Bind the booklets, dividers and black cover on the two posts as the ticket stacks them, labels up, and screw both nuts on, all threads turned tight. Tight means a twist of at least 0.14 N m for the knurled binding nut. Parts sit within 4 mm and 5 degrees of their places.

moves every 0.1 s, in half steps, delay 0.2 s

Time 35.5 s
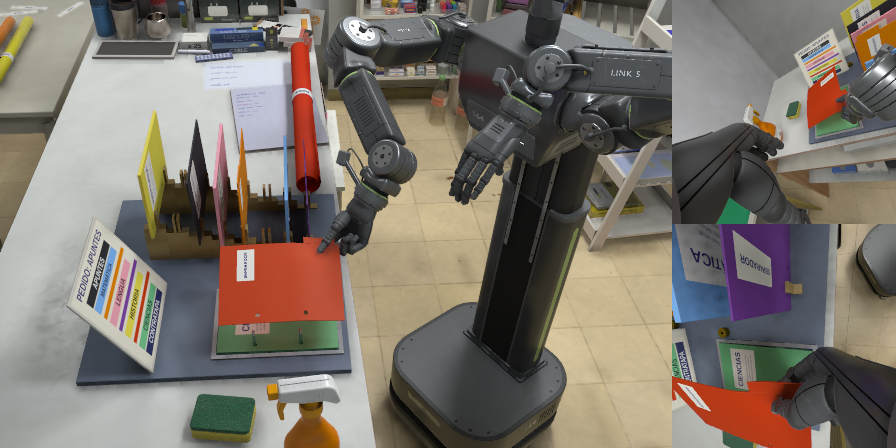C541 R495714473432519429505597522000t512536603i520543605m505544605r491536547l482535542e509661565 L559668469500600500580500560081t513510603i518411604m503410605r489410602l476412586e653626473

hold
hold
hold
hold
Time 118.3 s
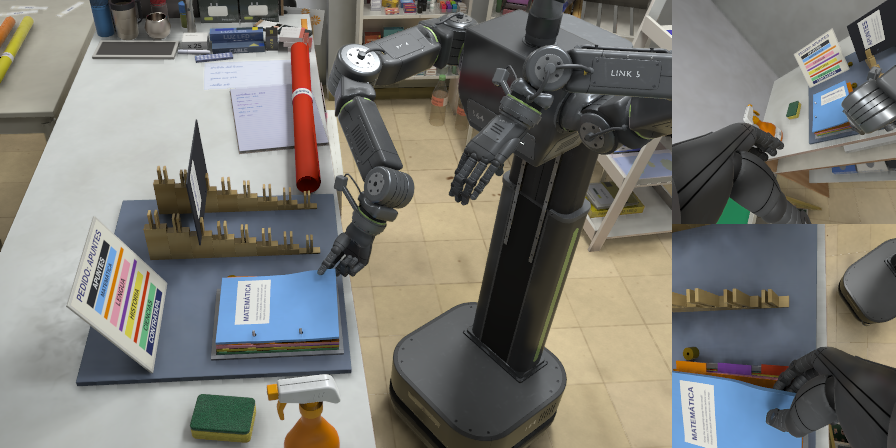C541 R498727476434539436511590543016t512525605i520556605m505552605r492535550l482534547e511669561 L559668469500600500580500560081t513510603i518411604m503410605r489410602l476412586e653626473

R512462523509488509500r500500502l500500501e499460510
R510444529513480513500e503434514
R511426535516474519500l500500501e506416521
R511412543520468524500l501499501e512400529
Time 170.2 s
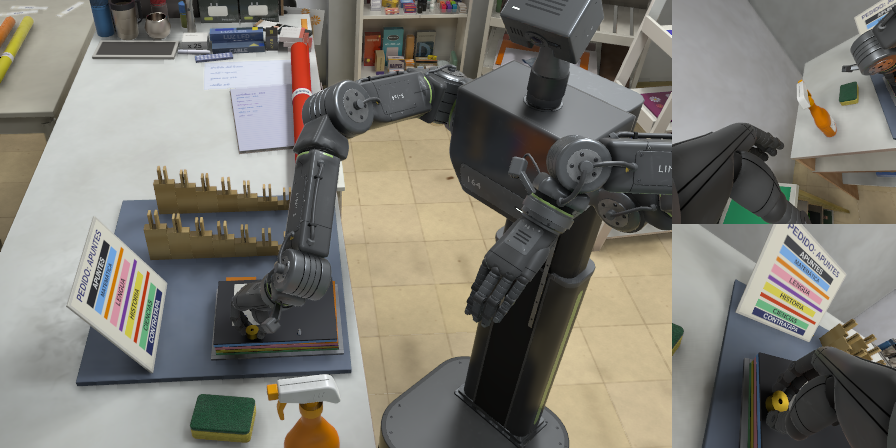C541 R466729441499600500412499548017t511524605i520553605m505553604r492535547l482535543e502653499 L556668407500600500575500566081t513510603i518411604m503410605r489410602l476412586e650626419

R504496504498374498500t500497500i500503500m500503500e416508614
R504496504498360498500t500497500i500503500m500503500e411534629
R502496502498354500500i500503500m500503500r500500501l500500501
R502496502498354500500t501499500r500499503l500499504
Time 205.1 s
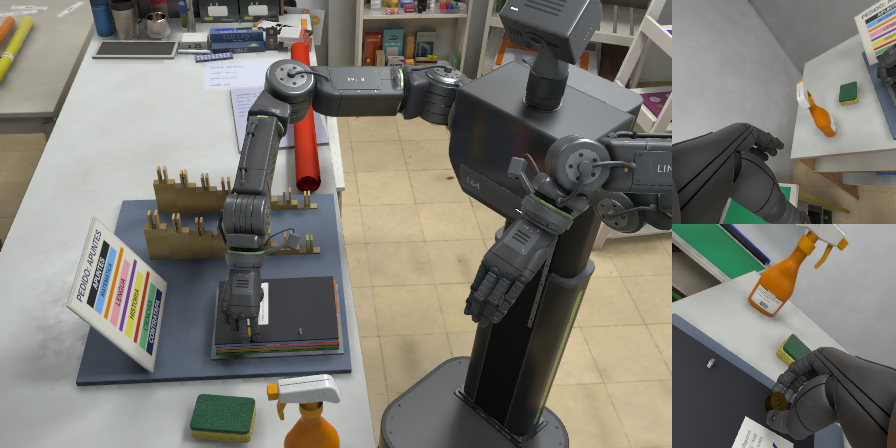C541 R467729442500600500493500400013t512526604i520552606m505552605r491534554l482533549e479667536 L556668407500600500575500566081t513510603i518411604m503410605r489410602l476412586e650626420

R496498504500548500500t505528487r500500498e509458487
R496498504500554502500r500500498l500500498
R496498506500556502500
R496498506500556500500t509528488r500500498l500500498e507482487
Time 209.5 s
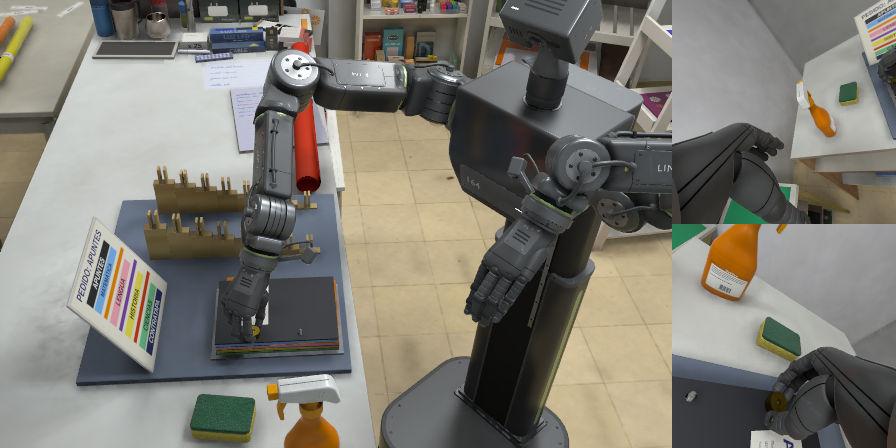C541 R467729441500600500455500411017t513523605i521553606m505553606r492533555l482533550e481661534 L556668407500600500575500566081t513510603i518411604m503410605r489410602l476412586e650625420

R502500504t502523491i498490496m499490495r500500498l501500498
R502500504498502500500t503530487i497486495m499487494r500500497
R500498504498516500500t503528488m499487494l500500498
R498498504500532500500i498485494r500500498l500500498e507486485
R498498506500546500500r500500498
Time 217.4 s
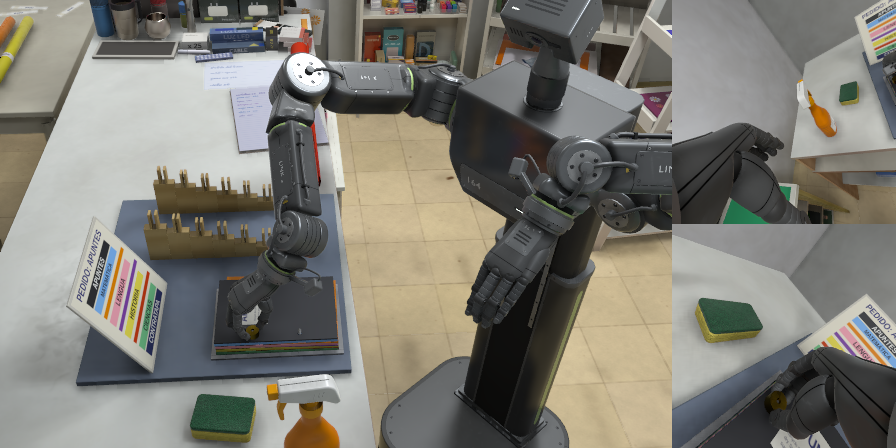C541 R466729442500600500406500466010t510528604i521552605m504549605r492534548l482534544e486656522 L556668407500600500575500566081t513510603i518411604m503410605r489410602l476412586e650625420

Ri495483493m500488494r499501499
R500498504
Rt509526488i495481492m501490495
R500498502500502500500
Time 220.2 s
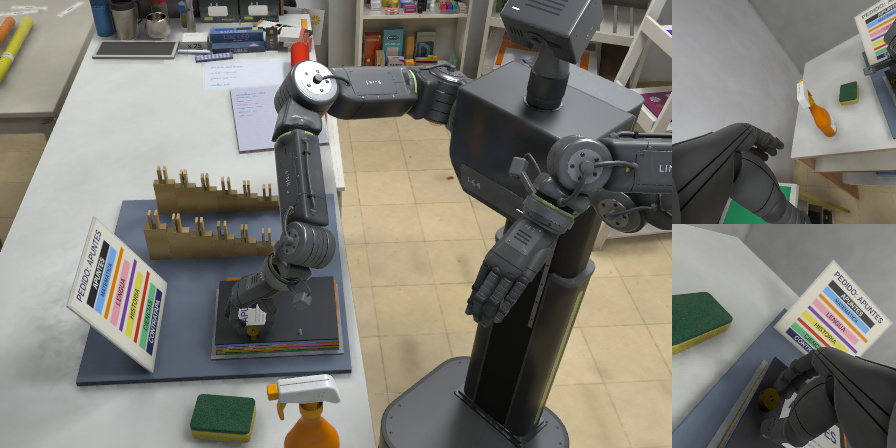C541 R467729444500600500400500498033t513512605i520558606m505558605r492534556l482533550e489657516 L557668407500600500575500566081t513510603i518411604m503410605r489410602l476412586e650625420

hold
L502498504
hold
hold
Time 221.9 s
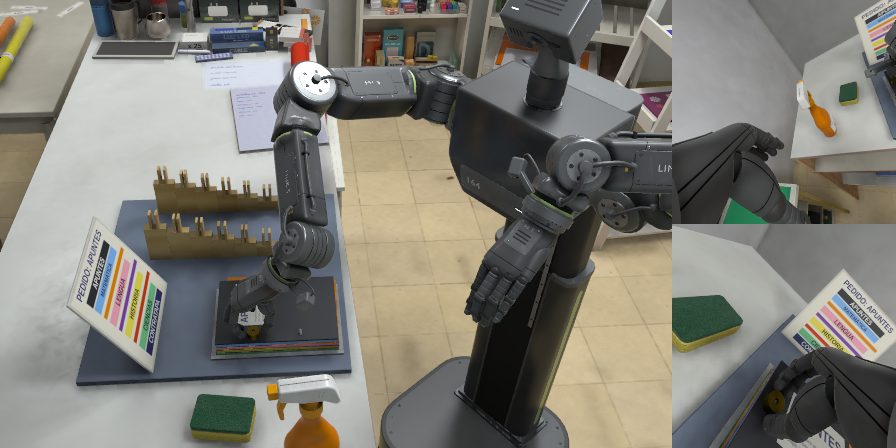C541 R467729442500600501402500481027t513520605i520559606m505559605r492534556l482533550e488657518 L556668407500600500575500566081t513510603i518411604m503410605r489410602l476412586e650625420

R502498504498438500500
R502498504498456500500
hold
R502498502500488500500
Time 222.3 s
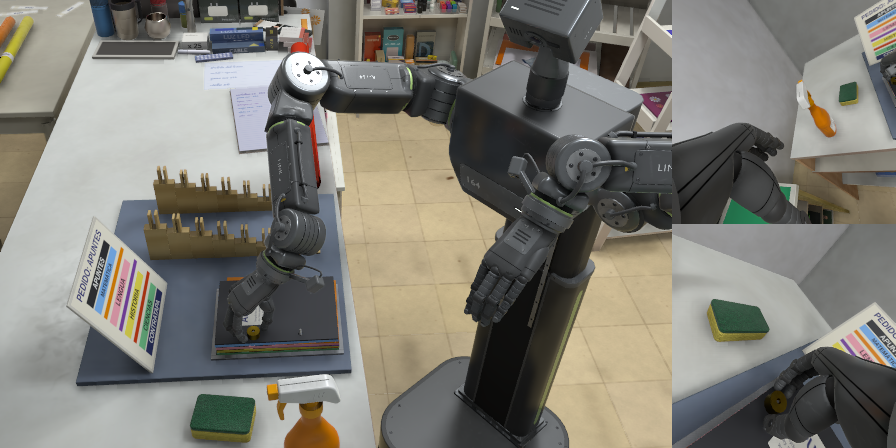C541 R467729442500600500414500448026t513520605i520559606m505559605r492534556l482533550e485657525 L556668408500600500575500566081t513510603i518411604m503410605r489410602l476412586e650625420

hold
Rt500504500i500495500m500497500
Rt500506500i500493500m500495500
Rt500506500i500493500m500495500
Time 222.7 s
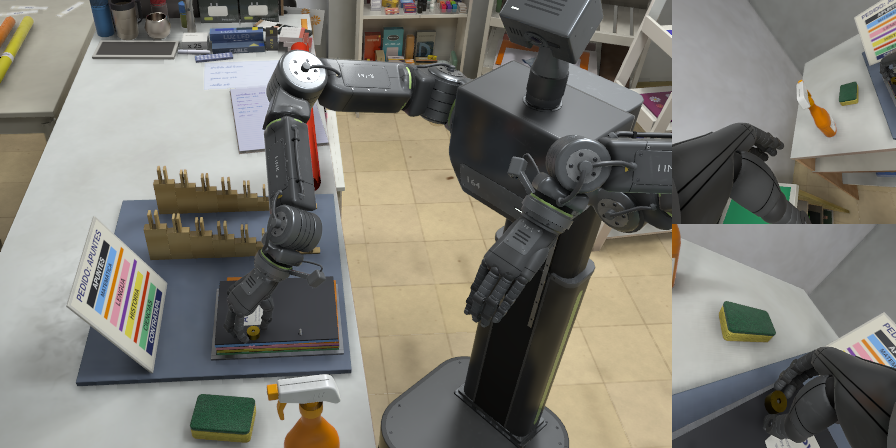C541 R467729442500600500417500444025t513520605i520558606m505558605r492534556l482533550e484657526 L556668407500600500575500566081t513510603i518411604m503410605r489410602l476412586e650625420

Rt500506499i500497499m500495500
Rt500501499m500495500
Rm500495500
Rt501508498i499494499m500498499r500500499
Rt502520494i498489497m500493496r500500498l500501498
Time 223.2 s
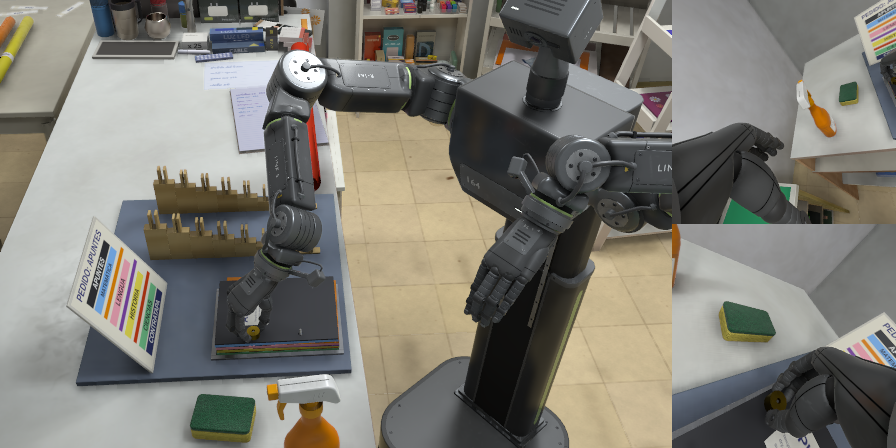C541 R467729442500600500417500444016t512524604i520554606m505552606r492534556l482533550e484657526 L556668407500600500575500566081t513510603i518411604m503410605r489410602l476412586e650625420

Rt503529488i497484494m499488493r500500497l501500498
Rt504530487i497483494l501500498
R500498502500502500500m499487494r500500498l500500498
R500498502500512500500t505528487r500500498l500500498
R500498504500526500500i497483493r500500498l500500498
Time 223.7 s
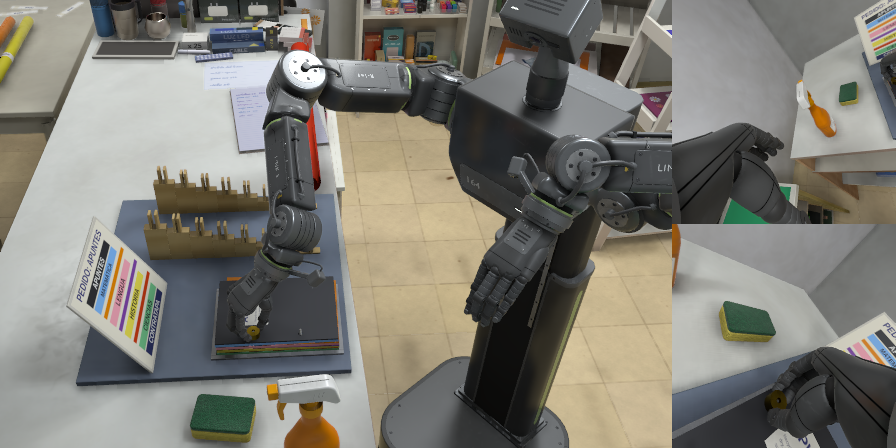C541 R467729442500600500417500444012t511527604i520553606m504551605r492534553l483533548e484657526 L556668407500600500575500566081t513510603i518411604m503410605r489410602l476412586e650625420

R500498504500536500500r500500498l500501498
R500498504500540500500
R502498504500542500500r500500498l500501498e515496467
R502498504500540502500
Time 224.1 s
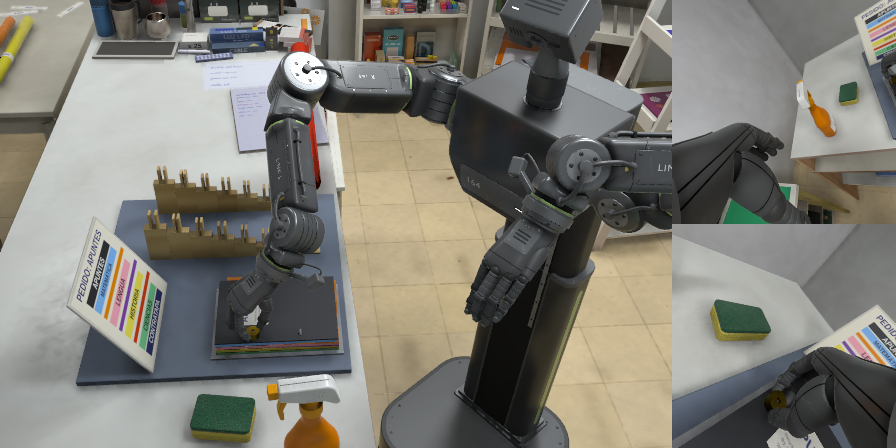C541 R467729442500600500410500455012t510527604i520552606m504551605r492534551l482534545e485657523 L556668407500600500575500566081t513510603i518411604m503410605r489410602l476412586e650625420

R502498504500530502500
Rt510528487m501487493r500501498l500501499
hold
hold
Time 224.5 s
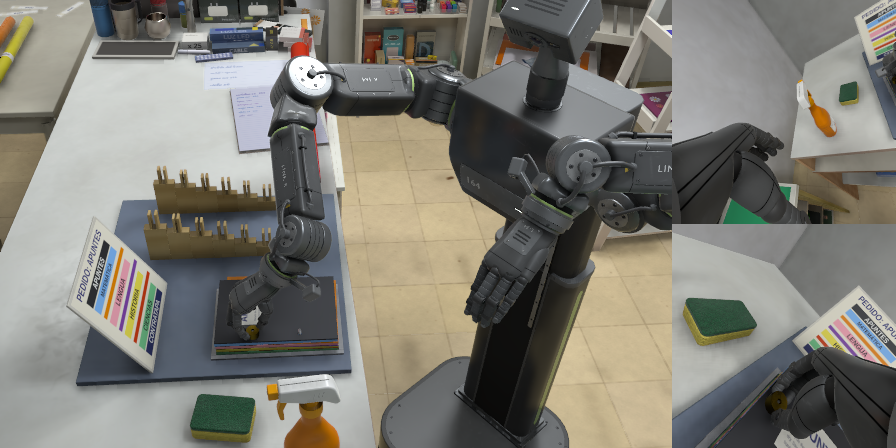C541 R467729442500600500404500474011t507528604i520552605m504552605r492534549l482534543e487657519 L556668407500600500575500566081t513510603i518411604m503410605r489410602l476412586e650625420

R502498504t512528487r500501499
hold
R502498504500502498500
R502498502500512498500
R502498502500524500500
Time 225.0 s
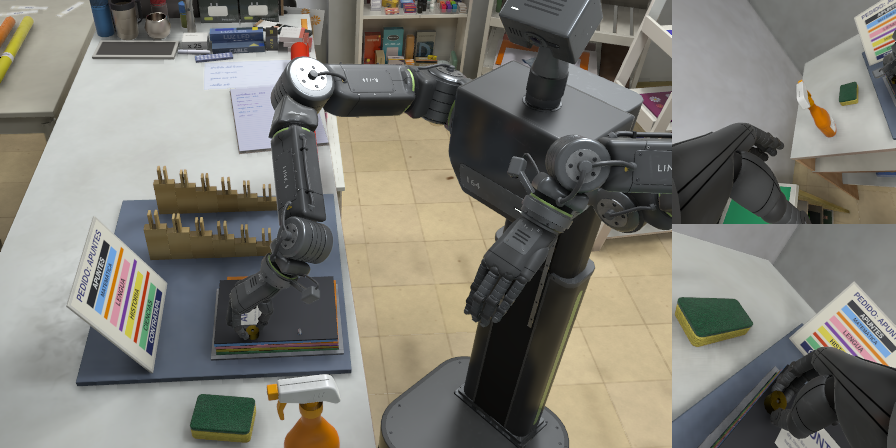C541 R467729442499600500403500475011t508528604i520552606m506552605r492535547l482535543e487657519 L556668407500600500575500566081t513510603i518411604m503410605r489410602l476412586e650625420

R502498502500534500500t513528487m499486493r499501500
R502498502500538500500
R502498502500530500500
hold
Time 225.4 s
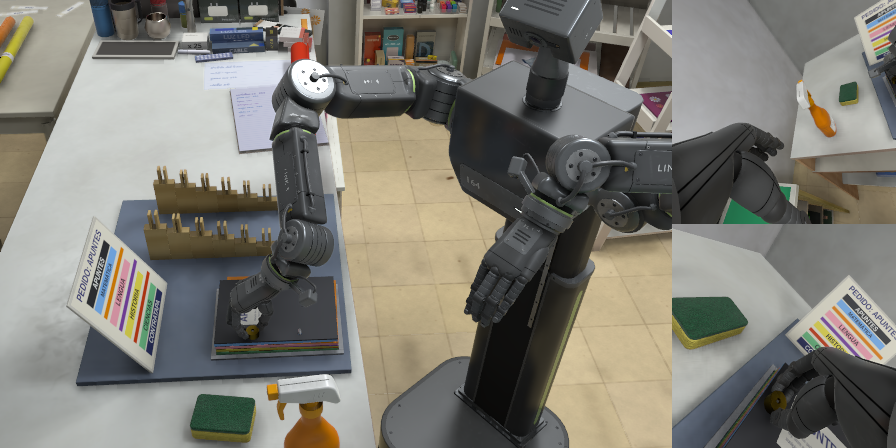C541 R467729442500600500401500488012t508528604i520552605m506552605r491536547l482535543e488657516 L556668407500600500575500566081t513510603i518411604m503410605r489410602l476412586e650625420

Rt514528486i497483493
hold
hold
Rt515529486m498485492
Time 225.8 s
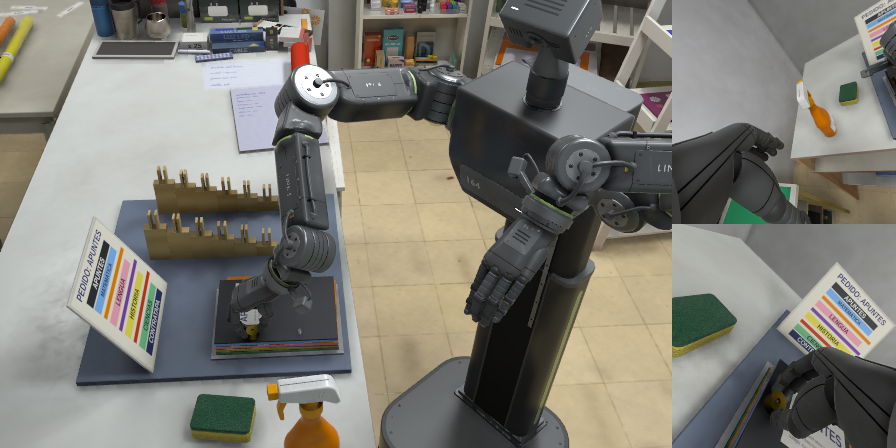C541 R467729442500600500400500498011t509528604i522552605m506552605r491536547l482535543e489658514 L556668407500600500575500566081t513510603i518411604m503410605r489410602l476412586e650625420

R502498502500502500500
R502500502500516500500e514492481
R502500502500532500500t515529486i494481492m500490495e523490470
R502498502500544500500
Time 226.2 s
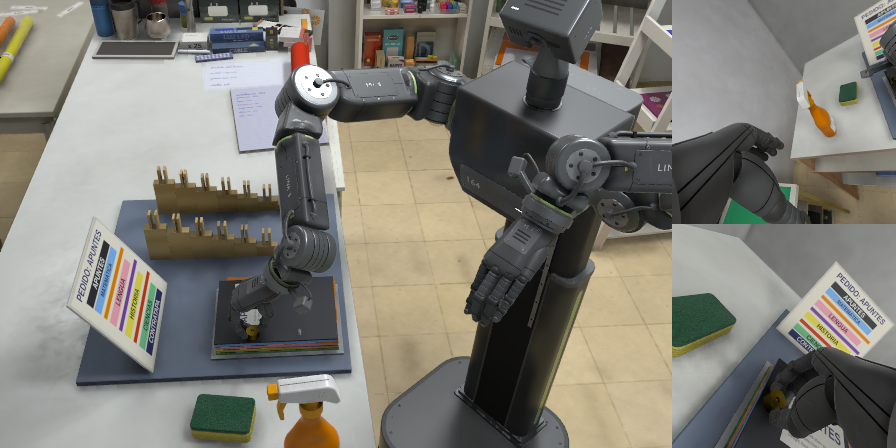C541 R467729442500600500400500499010t510528604i523552605m504548604r491536547l482535543e489658514 L556668407500600500575500566081t513510603i518411604m503410605r489410602l476412586e650625420

R502498500500546500500e530498456
R502498498500534500500t510529486m500495498
Rt508528486m500499500
R498500496m500502501
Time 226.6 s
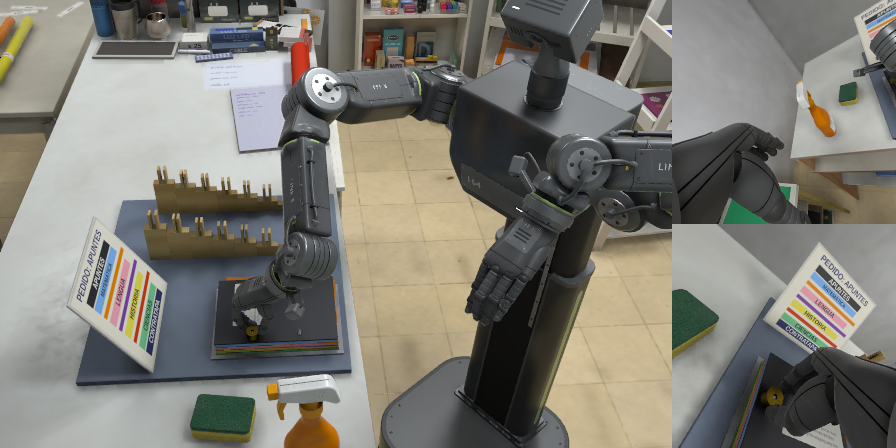C541 R467729443500600500402500521007t515528604i515554606m505542600r491536547l482535543e493657508 L556668408500600500575500566081t513510603i518411604m503410605r489410602l476412586e650625420

R498500498498504500500
hold
Rt508527487
Rm500502502
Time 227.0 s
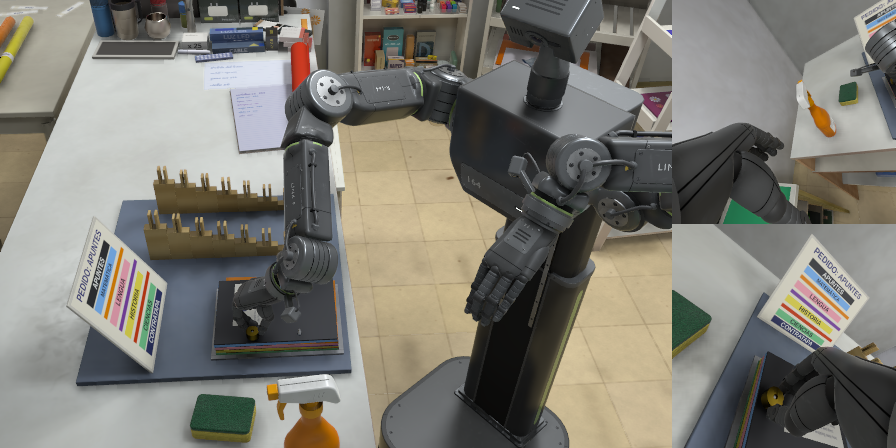C541 R467729443500600500403500525007t514529604i515554606m504543601r491536547l482535543e494656507 L556668408500600500575500566081t513510603i518411604m503410605r489410602l476412586e650625420

R496498498500500500500t506521491i502482494m500502501
R496498496500490500500t502507498i501494499m500501500
R495498494500476500500t501500500i499500500
R495498494500446500500t501499500i499501500e483486533
R496498496498418500500t501499500i499502500m500503501
R498498496498392500500t501499499i499502499m500505501e455494583
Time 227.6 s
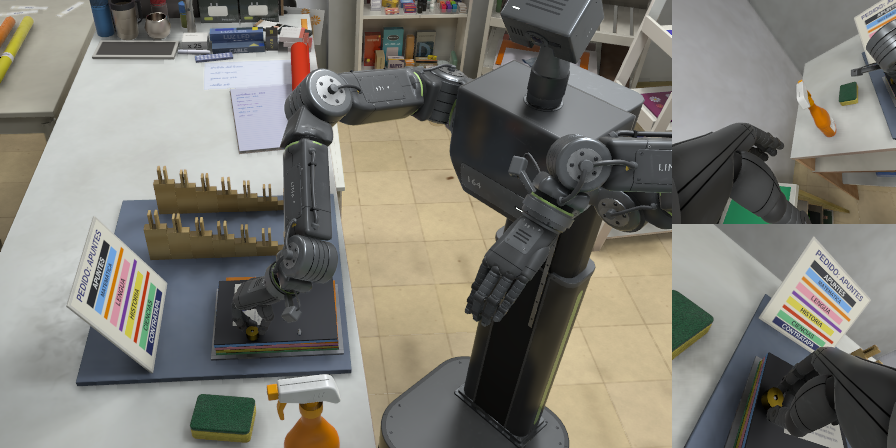C541 R467729443500600501402500518009t513527604i515555606m504542600r491536547l482535543e493656509 L556668408500600500575500566081t513510603i518411604m503410605r489410602l476412586e650625420

R498500496498376500500t500495499i500505499m500512503r500499501l500499501
R500500496500372500500t500493500i502506500m501518506r500500503
R502498498498380500500t499494500i504504500m501522507r500499503l500498504
R504500496498404500500t499498500i503500500m502526508r500499506l500499503
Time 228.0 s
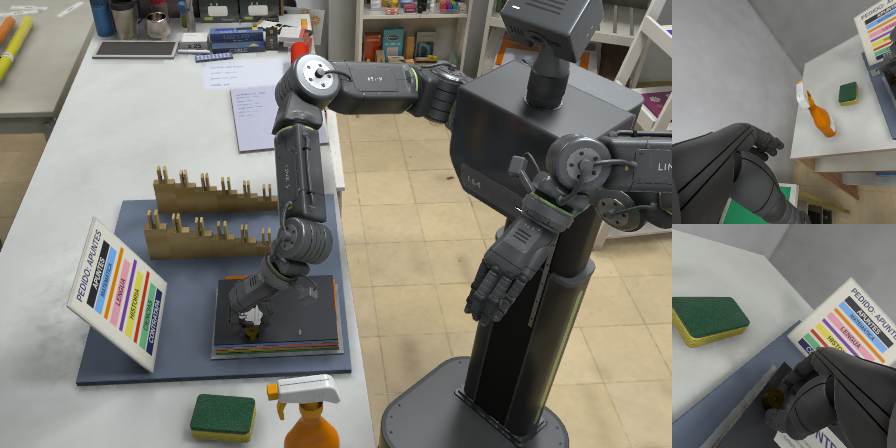C541 R466729442500600500407501463015t514523604i514559605m504542598r491535548l481535543e486655523 L556668408500600500575500566081t513510603i518411604m503410605r489410602l476412586e650625420

R502502494498432500500t499505501i504497500m502513508r500498506l501499506
R502498498498460502500i502495500m501498501
Rt500506500i501495500m500494500
R503498506t500502500i500494500m499493499
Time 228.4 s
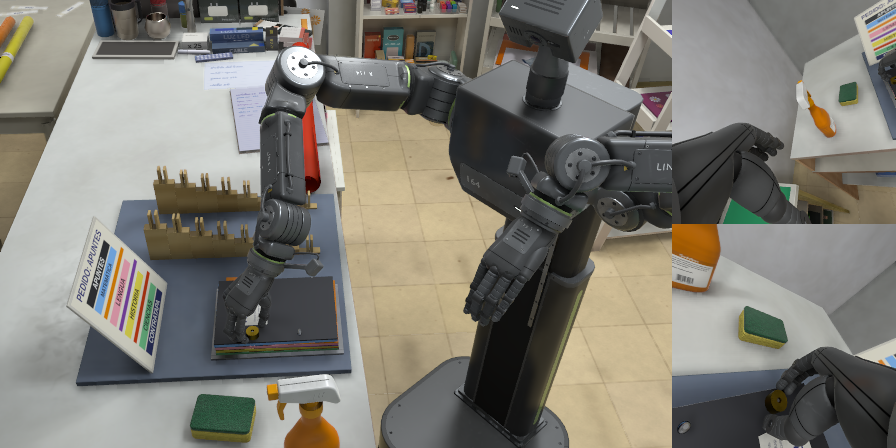C541 R466729441500600501437501422026t513521605i519560606m506562606r491534554l482533549e482657531 L556668407500600500575500566081t513510603i518411604m503410605r489410602l476412586e650625420

Ri500495500m499493499
Ri500498500m500494500
Rt500502499i500497499m500499499
Rt501513497i499493498m500495498r500501499l500500499
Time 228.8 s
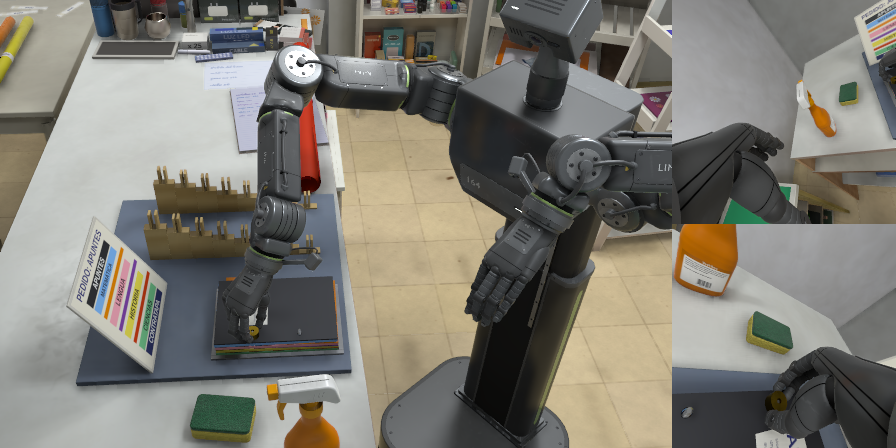C541 R467729442500600500442499419018t513524605i520555606m505554606r491533556l482533550e482658532 L556668408500600500575500566081t513510603i518411604m503410605r489410602l476412586e650625420

Rt502521493i499489497m499492496r500500497l500500498
Rt502521492i498489496m500491496l501500498
R502498502500502500500t502520492i498487496m500490496r500500498l501500498
R500498502500514500500r500500498l501501498e505494488
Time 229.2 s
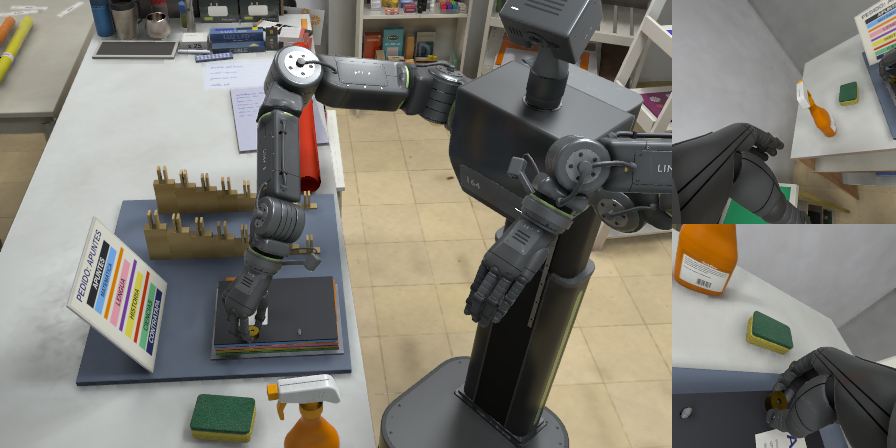C541 R467729442500600500441500419014t512527604i520554606m505552605r491534554l482533549e482658532 L556668407500600500575500566081t513510603i518411604m503410605r489410602l476412586e650625420

R502498502500526500500r500500498
R502498504500536500500t503520493r500500498l500500498
R500498504500542500500
R500500506500544500500r500500498l500500498
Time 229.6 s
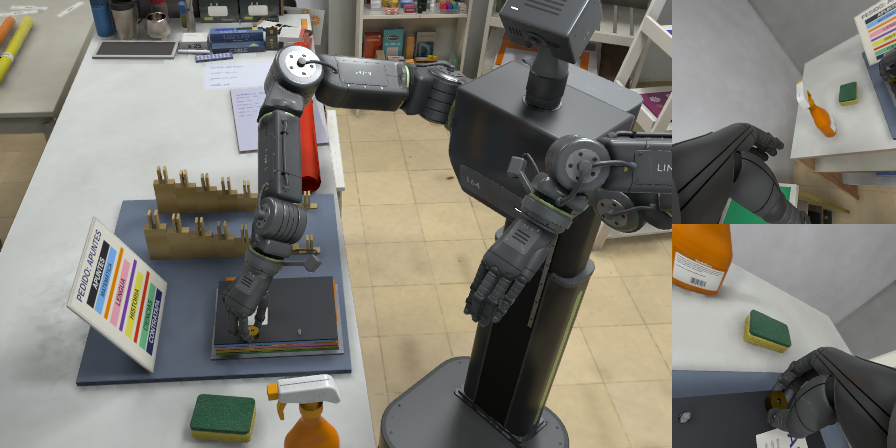C541 R466729442500600500435500424013t511527604i520553606m506552605r491534551l482534547e483657530 L556668407500600500575500566081t513510603i518411604m503410605r489410602l476412586e650625420

R500500506500542500500t506522492r500501498
R500498506500530500500t507525490i497487495m499488495r500501498l500501498
R500498504500518500500t509528488i497486495m499487494r500501498
Rt510529487i497486494m498485493
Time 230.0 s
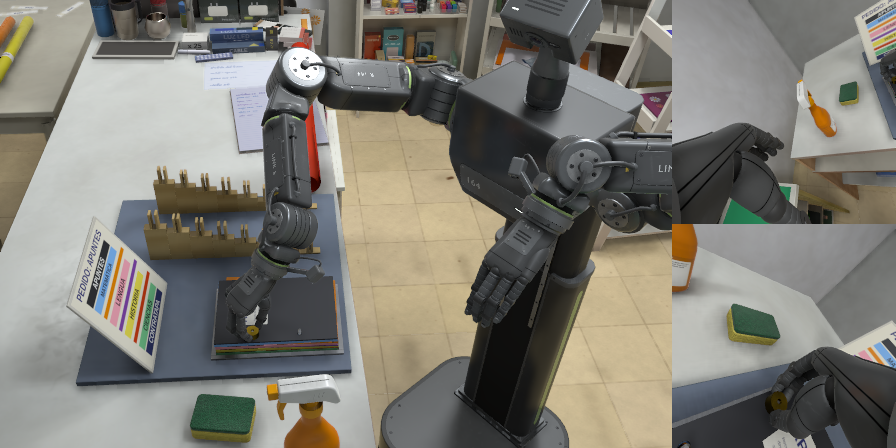C541 R467729442500600500419500441013t509527604i520552605m506553605r492534549l482534545e484656527 L556668407500600500575500566081t513510603i518411604m503410605r489410602l476412586e650625420

Rt511529487r500501499l500501499
Rt512529487
Rm501488494r500501499
R500498504500502500500e505494492
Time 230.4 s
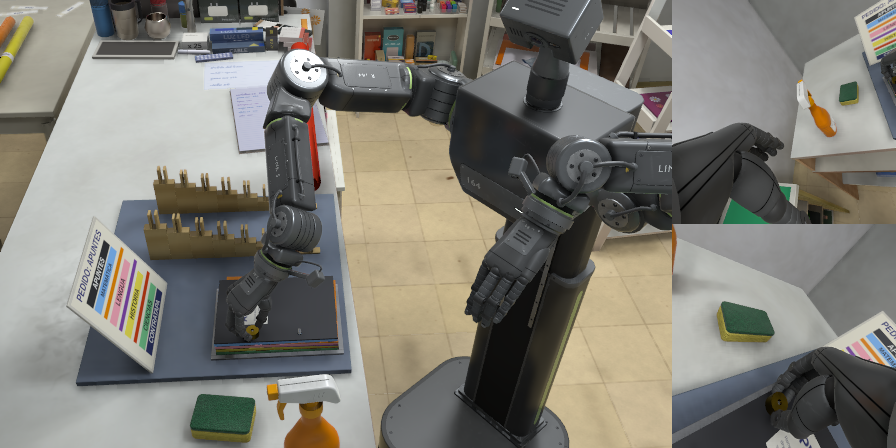C541 R467729442500600500416500445011t508527604i520551605m503551605r492535547l482535543e484656526 L556668407500600500575500566081t513510603i518411604m503410605r489410602l476412586e650625420

R500498502500514500500t511528487i497484494
R502498502500530500500
R502498502500540500500
R502500502500544500500
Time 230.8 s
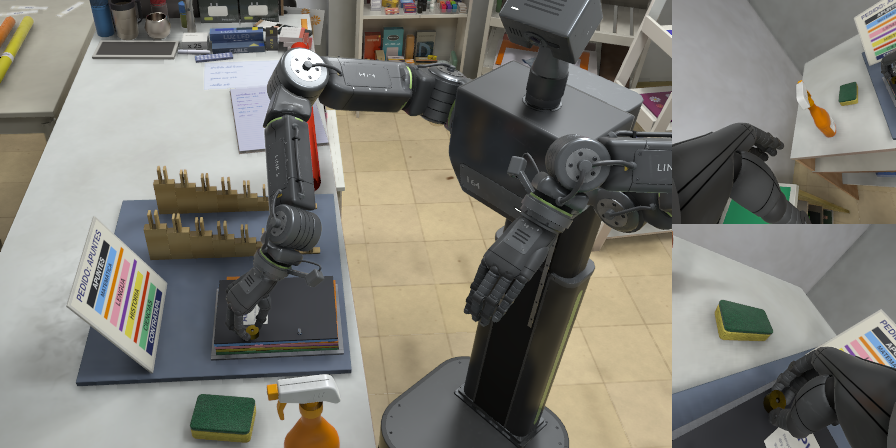C541 R466729442500600500415500448011t510527604i521552605m505550605r492536547l481535543e485656525 L556668408500600500575500566081t513510603i518411604m503410605r489410602l476412586e650626420

R502500502500534500500t512528486i496483493r500501500
hold
Rt515528487i495483493
hold
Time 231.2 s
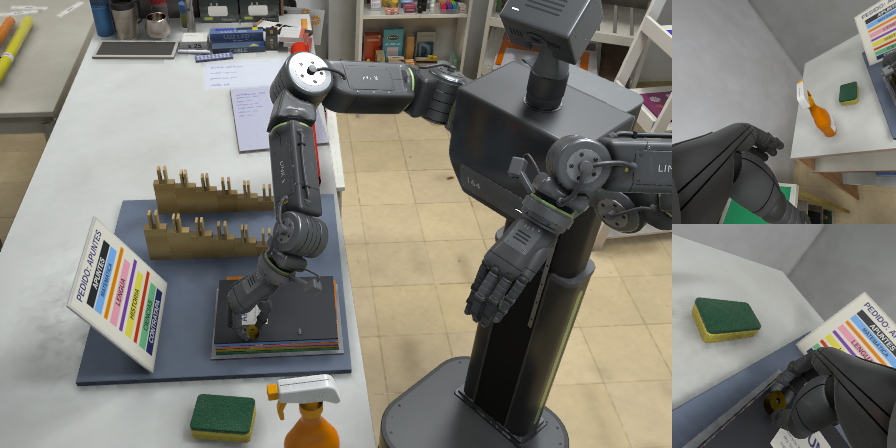C541 R466729442500600500406500467010t508528603i522552605m505551605r492536547l482535543e487656521 L556668407500600500575500566081t513510603i518411604m503410605r489410602l476412586e650626420

hold
Rt513522491i496486495m499491496
Rt505508498i499495499m500497499
Rt500499500i501500500m500501500
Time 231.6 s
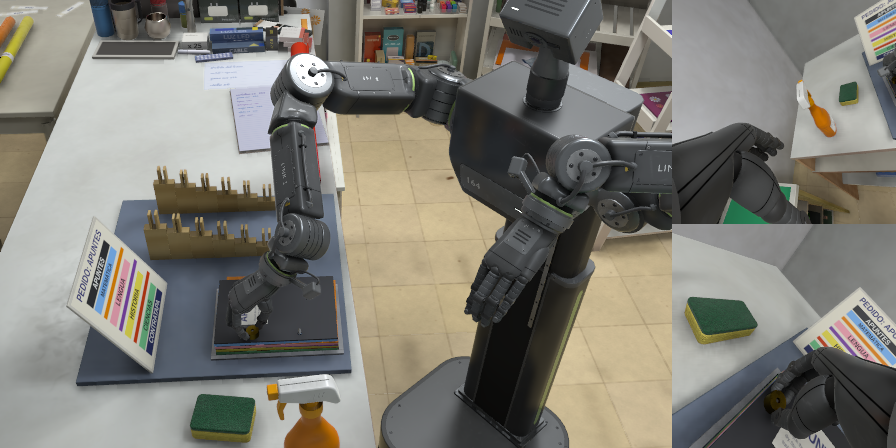C541 R466729442500600500405500468010t508528604i521552605m505550604r492536547l482535543e487656521 L556668407500600500575500566081t513510603i518411604m503410605r489410602l476412586e650626420

Rt500499500i500501500m501502500
Rt501499500i500502500m500502500
R502498502t501498500i500502500m500503500
Rt502494500i500505499m500506500r500499501l500500501
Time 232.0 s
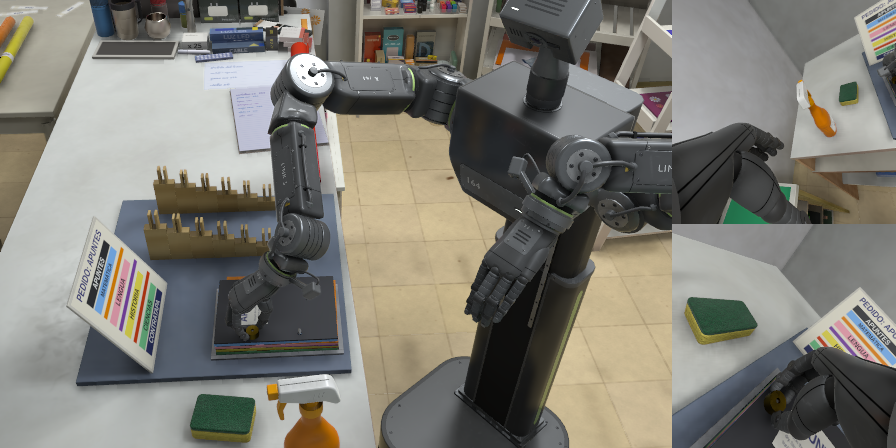C541 R466729442500600500405500469014t507526604i522554606m505552605r492536547l482535543e487656521 L556668407500600500575500566081t513510603i518411604m503410605r489410602l476412586e650626420

Rt504492500i499507499r500500503
Rt504495501i498504500r500499503l501498504
Ri498501500r500498506l501497504
Rt502501500l501499504
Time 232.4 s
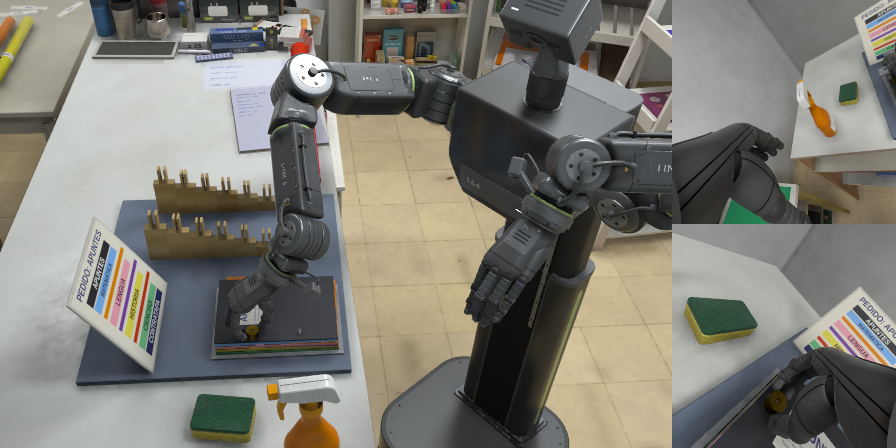C541 R466729442500600500405500469026t510520604i522560605m505558605r492536549l481535544e487656520 L556668407500600500575500566081t513510603i518411604m503410605r489410602l476412586e650626420

Rm500501501r500500503l500500503
Rt501498500i500502500m500504501r500500502l500500502
R500492502
R500486504l500500501
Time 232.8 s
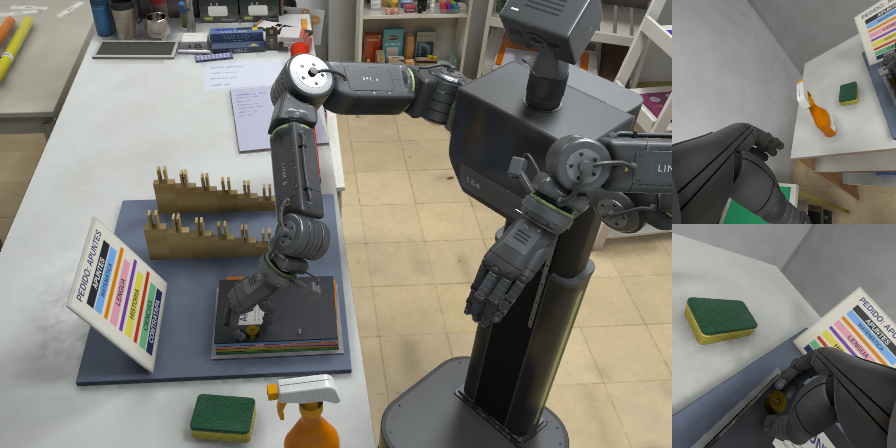C541 R466729442500600500405500469027t512520604i520560605m505559605r492534554l482533549e487656520 L556668407500600500575500566081t513510603i518411604m503410605r489410602l476412586e650626420

R495474510500502500500r500500501
R491468517500504500500
R477464534500508500500e496478528
R464466551498514500500
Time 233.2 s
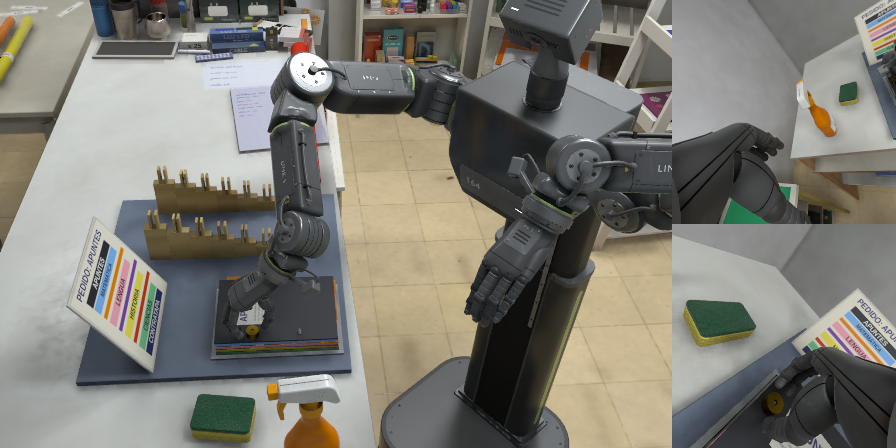C541 R466727443500600500405500469032t512517605i520562605m505562606r492534555l482533550e487654522 L556668407500600500575500566081t513510603i518411604m503410605r489410602l476412586e650626420

R448474570498520500500
R437482585498526500500
R428490596498528500500e482498571
R423494602498530500500e484500573
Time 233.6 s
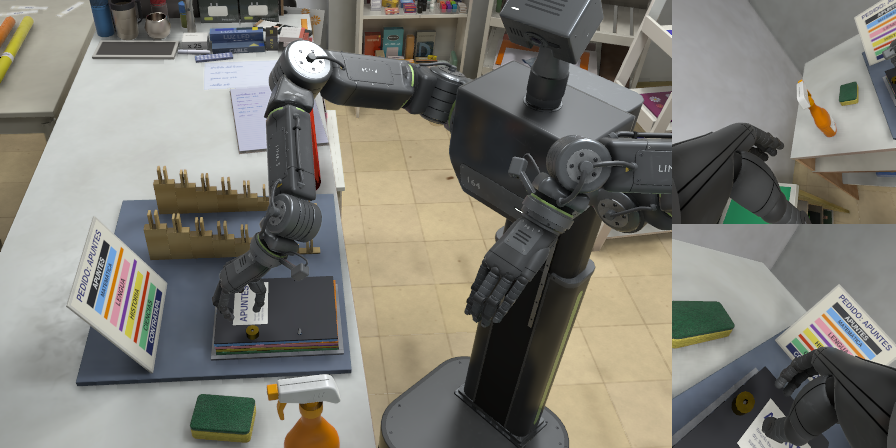C541 R460722450500600499403500477032t512517605i520562605m505562606r492534556l482533550e485652530 L556668407500600500575500566081t513510603i518411604m503410605r489410602l476412586e650625420

R423496602496530500500e486502571
R426500600496530500500e489506565
R428506592498528500500
R433512581498528500500
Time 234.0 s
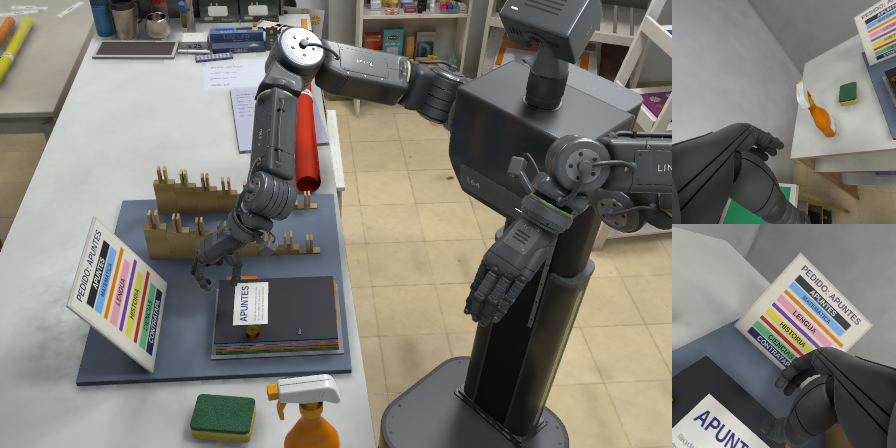C541 R448721466500600497400500493032t512517605i520562605m505562606r492534556l482533550e482652542 L556668407500600500575500566081t513510603i518411604m503410605r489410602l476412586e650625420

R441518563498524500500
R452520548498520500500
R465518533500514502500e493524511
R476514522500510502500e493524507
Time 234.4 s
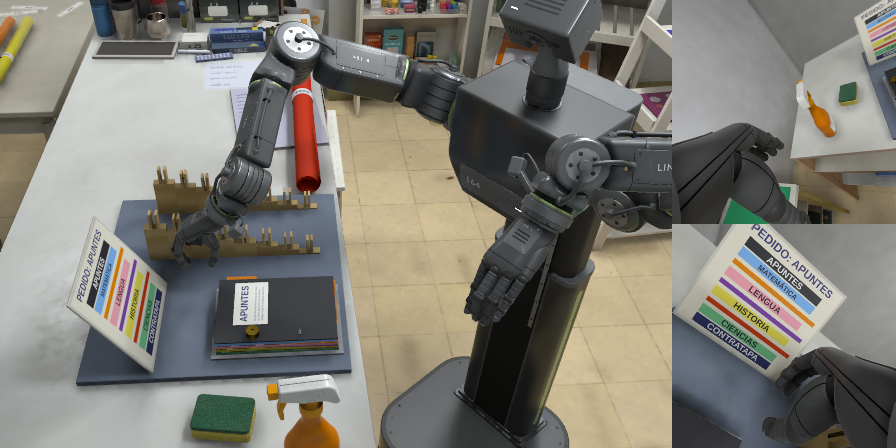C541 R437723478500600496400501508032t512517605i520562605m505562606r492534556l482533550e481655548 L556668408500600500575500566081t513510603i518411604m503410605r489410602l476412586e650625420

R487508513e494522503
Re496514500
hold
hold
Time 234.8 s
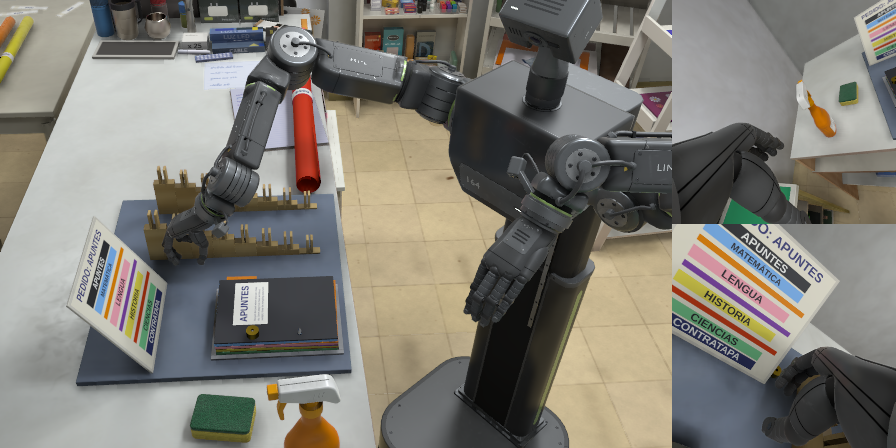C541 R433726482499600496401500513032t512517605i520562605m505562606r492534556l482533550e480658550 L556668408500600500575500566081t513510603i518411604m503410605r489410602l476412586e650625420

hold
hold
hold
R504498500
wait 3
R496502504
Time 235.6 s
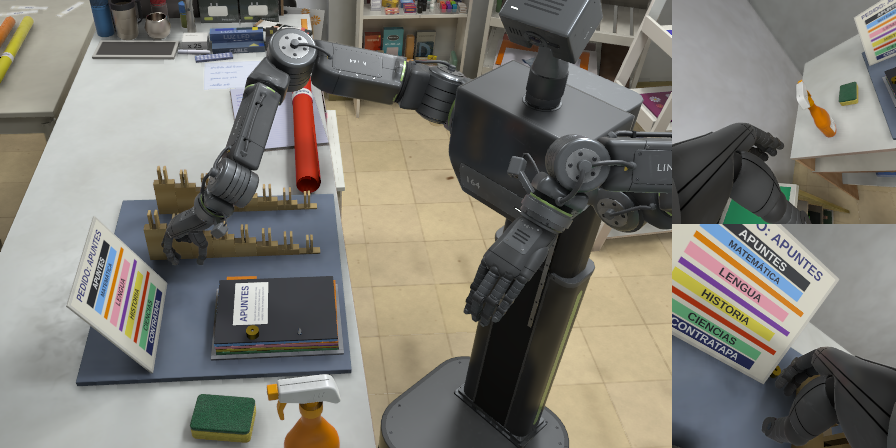C541 R433726482499600496401500513032t512517605i520562605m505562606r492534556l482533550e480658550 L556668408500600500575500566081t513510603i518411604m503410605r489410602l476412586e650625420

R486504505
R471510508
R459514511
R451518510
R447520508e493534483
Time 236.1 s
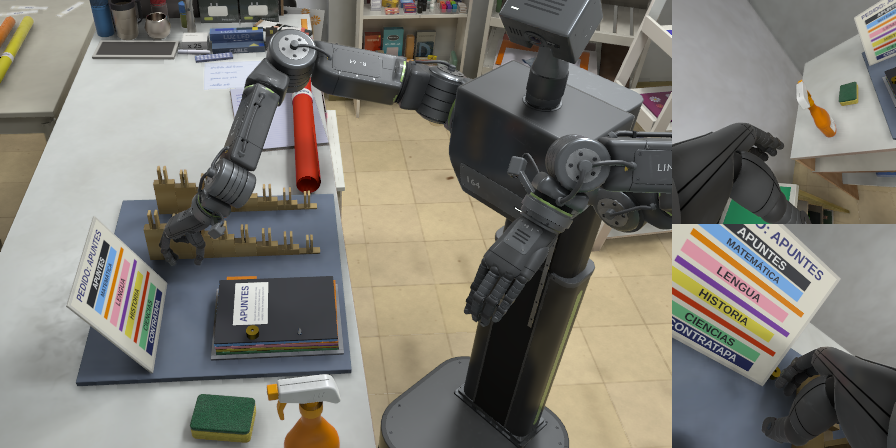C541 R430727482499600496401500513032t512517605i520562605m505562606r492534556l482533550e479659549 L556668408500600500575500566081t513510603i518411604m503410605r489410602l476412586e650625420

R450522504e494536479
R452522502500500500500
R454520502
R458520501
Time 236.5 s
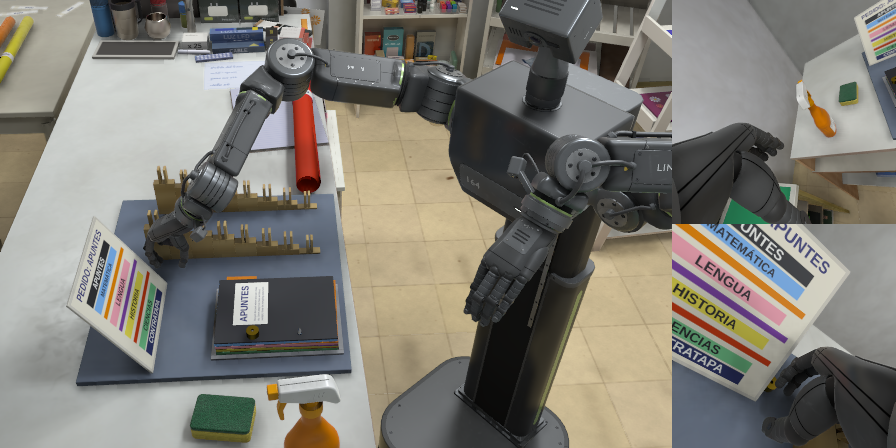C541 R421730483500600496401500513032t512517605i520562605m505562606r492534556l482533550e479664547 L556668408500600500575500566081t513510603i518411604m503410605r489410602l476412586e650625420

R466520501
R474520500
R484522501
R492524501
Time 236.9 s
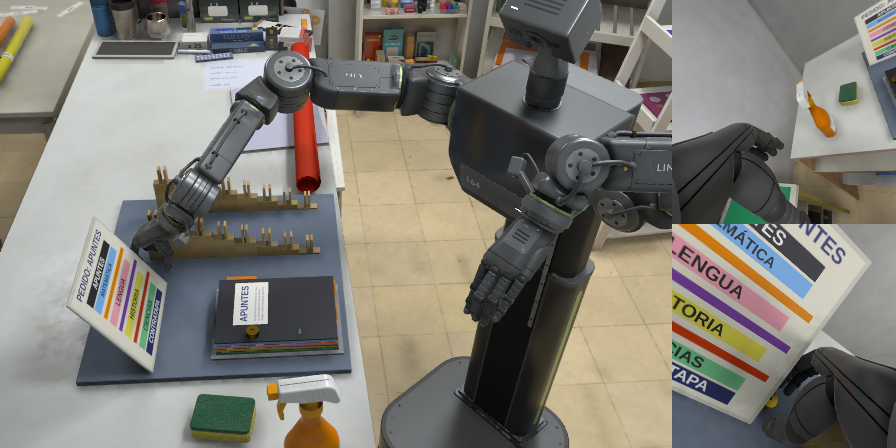C541 R415734483500600496401501513032t512517605i520562605m505562606r492534556l482533550e478668543 L556668408500600500575500566081t513510603i518411604m503410605r489410602l476412586e650625420

R498520502
R500514502
hold
hold
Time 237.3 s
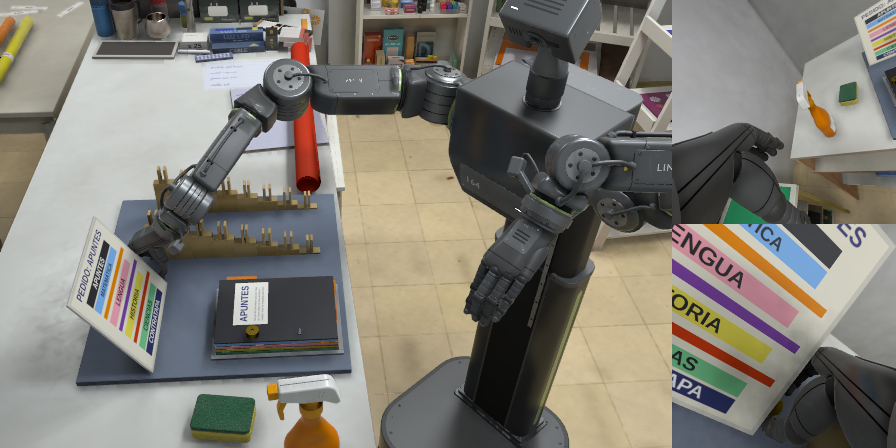C541 R413737483500600496401500513032t512517605i520562605m505562606r492534556l482533550e478670542 L556668408500600500575500566081t513510603i518411604m503410605r489410602l476412586e650625420

hold
Rt500503500i500498500m500496500
Rt500506500i500495500m500494500
Rm500494500
